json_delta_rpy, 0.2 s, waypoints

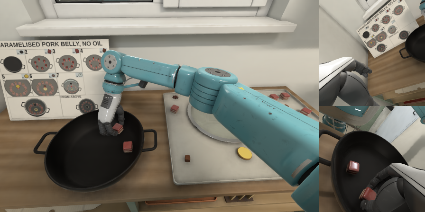R 582 -46 39, 8 -11 -99, -59 80 -14, 24, tips 16 27 124, 21 65 126, 4 66 125. L 410 330 264, 0 0 -100, -100 0 0, 96, tips 15 12 123, 21 -106 124, 4 -106 125. Base. Head -26 42. Camera 218 -36 436, 67 -32 -66, -43 -90 0

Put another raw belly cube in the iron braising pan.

{"right": {"position": {"x": 0.2, "y": -0.4, "z": -12.9}, "rotation": {"roll": 0.0, "pitch": -0.1, "yaw": 0.0}, "grip": 0.24, "thumb": {"thumb_x": 0.0, "thumb_y": -1.0, "thumb_z": 0.0}, "index": {"index_x": 0.0, "index_y": 0.1, "index_z": 0.0}}, "left": {"rotation": {"roll": -0.3, "pitch": -0.1, "yaw": 0.0}}, "base": {"forward": -0.2, "left": -0.2, "turn_left": 0.0}, "head": {"pan": 0.2, "tilt": 0.1}}
